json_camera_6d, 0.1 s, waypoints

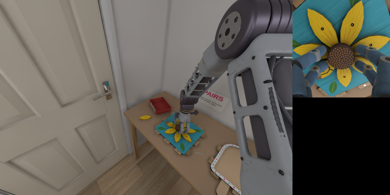R 225 196 728, 0 80 61, 15 60 -79, 56, tips 18 -36 146, 18 36 147, -18 36 147, -18 -36 147. Head 15 37. Camera 634, 0 -80 -60
{"arm": {"position": [0.225, 0.196, 0.728], "rotation": [0.988, -0.094, 0.120, 0.153, 0.599, -0.786], "gripper": 0.056, "thumb": [0.018, -0.036, 0.146], "index": [0.018, 0.036, 0.147], "middle": [-0.018, 0.036, 0.147], "ring": [-0.018, -0.036, 0.147]}, "head": [0.260, 0.648]}

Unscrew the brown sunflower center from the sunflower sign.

{"arm": {"position": [0.225, 0.197, 0.729], "rotation": [0.988, -0.095, 0.121, 0.154, 0.599, -0.786], "gripper": 0.042, "thumb": [0.018, -0.028, 0.146], "index": [0.018, 0.028, 0.147], "middle": [-0.018, 0.028, 0.147], "ring": [-0.018, -0.028, 0.147]}, "head": [0.269, 0.648]}
